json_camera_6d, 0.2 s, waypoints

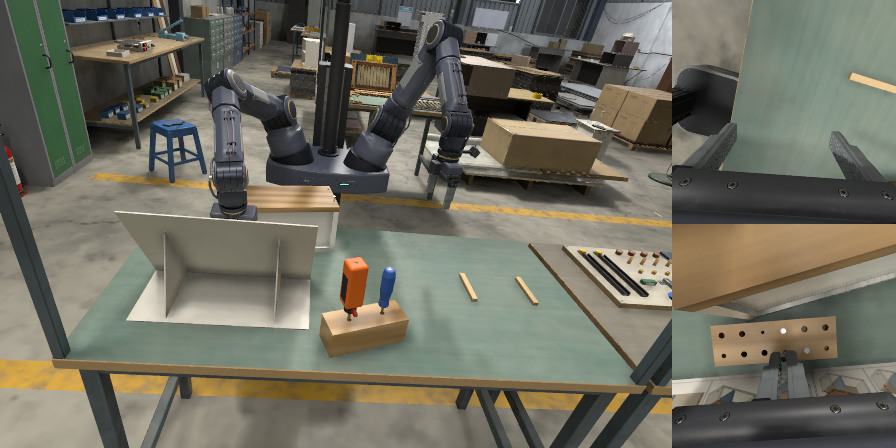R -272 49 1059, -11 71 69, 99 7 8, 6. L 315 -85 1193, -11 86 49, 22 50 -83, 104. Base. Camera 682, 11 -86 -49
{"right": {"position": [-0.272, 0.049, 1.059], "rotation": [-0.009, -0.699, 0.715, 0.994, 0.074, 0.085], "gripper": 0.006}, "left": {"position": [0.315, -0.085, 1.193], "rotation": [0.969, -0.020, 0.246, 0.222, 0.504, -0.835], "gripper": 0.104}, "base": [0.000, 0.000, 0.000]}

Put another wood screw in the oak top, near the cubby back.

{"right": {"position": [-0.270, 0.009, 1.041], "rotation": [-0.050, -0.704, 0.708, 0.991, 0.052, 0.122], "gripper": 0.000}, "left": {"position": [0.315, -0.085, 1.193], "rotation": [0.969, -0.019, 0.246, 0.222, 0.504, -0.835], "gripper": 0.104}, "base": [0.000, 0.000, 0.000]}
